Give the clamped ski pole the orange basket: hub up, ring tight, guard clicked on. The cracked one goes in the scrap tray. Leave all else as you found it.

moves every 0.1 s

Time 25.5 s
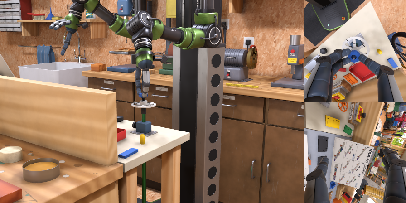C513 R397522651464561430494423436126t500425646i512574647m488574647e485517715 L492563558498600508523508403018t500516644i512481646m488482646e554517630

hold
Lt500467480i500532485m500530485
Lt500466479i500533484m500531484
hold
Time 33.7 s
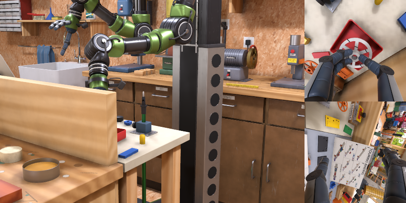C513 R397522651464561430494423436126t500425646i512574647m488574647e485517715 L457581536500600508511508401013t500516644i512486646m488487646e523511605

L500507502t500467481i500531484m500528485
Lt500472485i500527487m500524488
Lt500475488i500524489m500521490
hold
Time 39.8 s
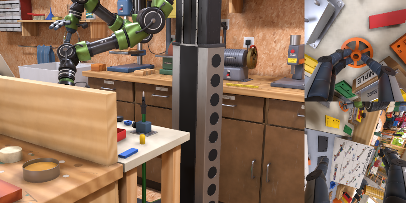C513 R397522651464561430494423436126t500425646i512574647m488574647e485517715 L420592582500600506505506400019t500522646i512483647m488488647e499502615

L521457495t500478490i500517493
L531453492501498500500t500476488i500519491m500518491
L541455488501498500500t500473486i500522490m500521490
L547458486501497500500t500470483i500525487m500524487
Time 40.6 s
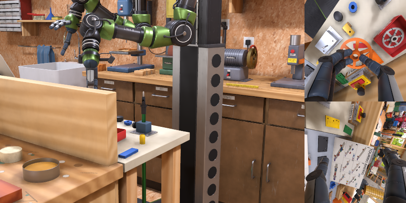C513 R397522651464561430494423436126t500425646i512574647m488574647e485517715 L447563573499600507511507401013t500517644i512485646m488489646e527514618

L558475483t500465478
L559478482500497499500
L559481482
L560483482500497499500
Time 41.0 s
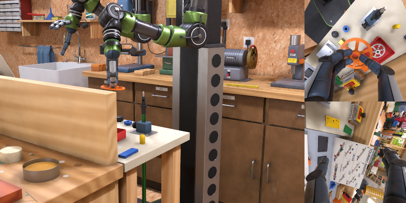C513 R397522651464561430494423436126t500425646i512574647m488574647e485517715 L467555566498600507514507401013t500517644i512485646m488489646e541517621

L560488482
L558493483500497499500
L548503486
L535511490500498500500
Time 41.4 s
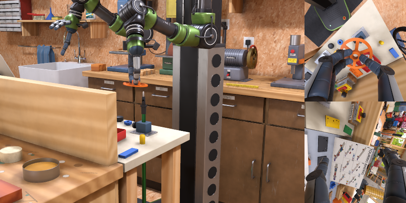C513 R397522651464561430494423436126t500425646i512574647m488574647e485517715 L486552560498600508517508402013t500517644i512485646m488489646e551517627

L521513495
L509510499t500469482i500527486m500526486
Lt500474487i500523489m500522489
Lt500475487m500521489
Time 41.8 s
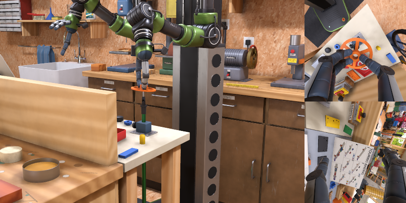C513 R397522651464561430494423436126t500425646i512574647m488574647e485517715 L491555558498600508518508402013t500517644i512485646m488489646e553517629

L500501502
hold
hold
L500501502500499497500
L498503503502499493500
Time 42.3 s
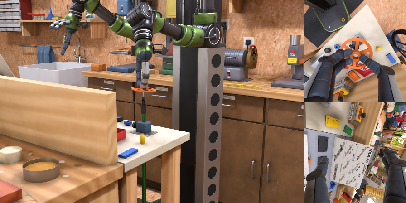C513 R397522651464561430494423436126t500425646i512574647m488574647e485517715 L492556558499600508518508402014t500518644i512485646m488489645e553517629

L497505504502500491500
L497506504502500493500
L499507503
L500507502
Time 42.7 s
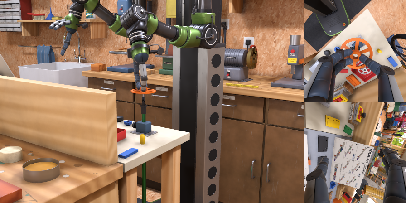C513 R397522651464561430494423436126t500425646i512574647m488574647e485517714 L491557559507599510519509402014t500518644i512485646m488489645e550517626

L501508502
L501507502
L501507502
L500508502
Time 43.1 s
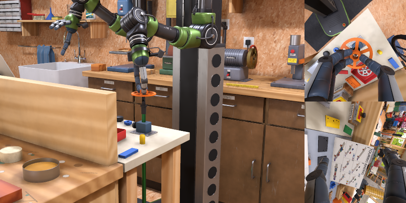C513 R397522651464561430494423436126t500425646i512574647m488574647e485517715 L491560559507599510519509402014t500518644i512485646m488489645e550517627

L500508502
L500508502
L500507502
L500507502
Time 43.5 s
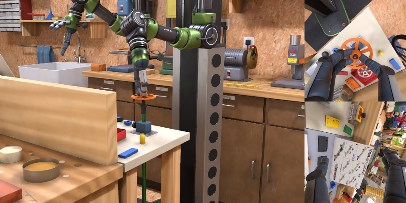C513 R397522651464561430494423436126t500425646i512574647m488574647e485517715 L491562559508599511520509402014t500518644i512485646m488489645e551517627

L500507502
L500508502
L500508502
L500508502
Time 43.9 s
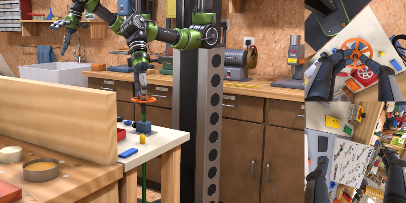C513 R397522651464561430494423436126t500425646i512574647m488574647e485517715 L491565559508599511519509402014t500518644i512485646m488489645e551517627

L500507502
L500507502
L500507502
L501508502
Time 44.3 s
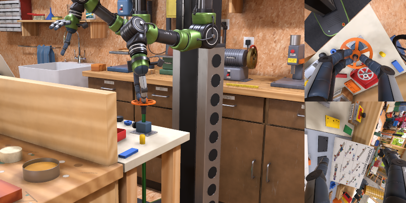C513 R397522651464561430494423436126t500425646i512574647m488574647e485517715 L491567559507599511519509402014t500518644i512485646m488489645e551517627

L501508502
L500507501
L500505501
hold
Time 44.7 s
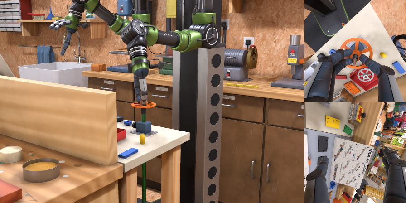C513 R397522651464561430494423436126t500425646i512574647m488574647e485517715 L491569559507599510519509402014t500518644i512485646m488489645e551517627

L500500501t500470485i500527486m500524488
L500500502t500468482i500529484m500526486
hold
hold
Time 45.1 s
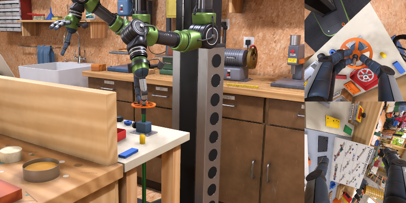C513 R397522651464561430494423436126t500425646i512574647m488574647e485517715 L491569559507599511519509402013t500518644i512485646m488489645e551517627

hold
hold
L500499502t500471485i500526487m500524488
Lt500486494i500513495m500511495
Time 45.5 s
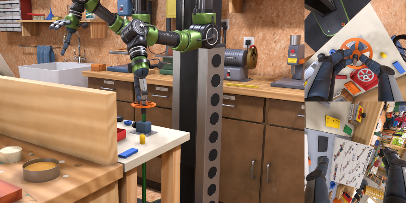C513 R397522651464561430494423436126t500425646i512574647m488574647e485517715 L491569559507599510519509402013t500518644i512485646m488489645e551517627

L500499501t500501500i500500501m500499500
L500498501t500502500i500498500m500498500
L500492502t500502500i500497500m500497500
L500483502t500503500i500497499m500497500
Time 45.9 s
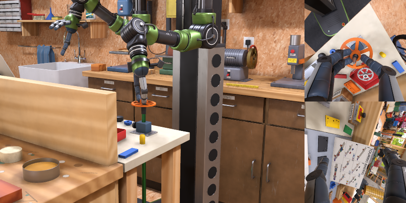C513 R397522651464561430494423436126t500425646i512574647m488574647e485517715 L491568559507599510520509402019t500521644i512483647m488487646e551517627

L500470502t500510500i500489499m500485500
L499461505500501500500t500515501i500485500m500481501
L491466518500504501500t500510501i500487501m500484501
L482480533500508502500
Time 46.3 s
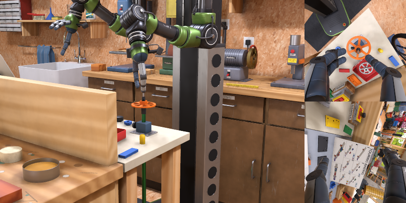C513 R397522651464561430494423436126t500425646i512574647m488574647e485517715 L489556562507599510517509402047t500533645i512469647m488470647e550517627

L475501544500510502500
L473518547500511503500i500499500
L474532544500511503500
L478543539500512504500
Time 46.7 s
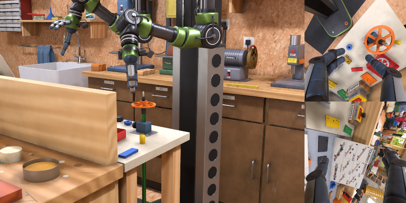C513 R397522651464561430494423436126t500425646i512574647m488574647e485517715 L480562576505600508504508400049t500533645i512467647m488468647e554517628

L483551531500512504500
L487554524500512504500
L493550516500511504500
L497541510500511504500
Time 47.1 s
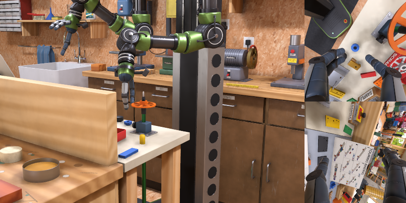C513 R397522651464561430494423436126t500425646i512574647m488574647e485517715 L476579583503600508490508401049t500533645i512467647m488468647e557517629

L499528505
L500516503
L500508502
hold
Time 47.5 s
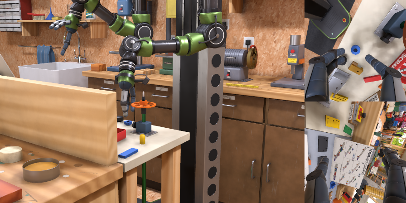C513 R397522651464561430494423436126t500425646i512574647m488574647e485517714 L476584584501600508485508401049t500533645i512467647m488468647e559516629

hold
hold
L500512502t500496500i500505500m500504500
L500523502t500495500m500505500
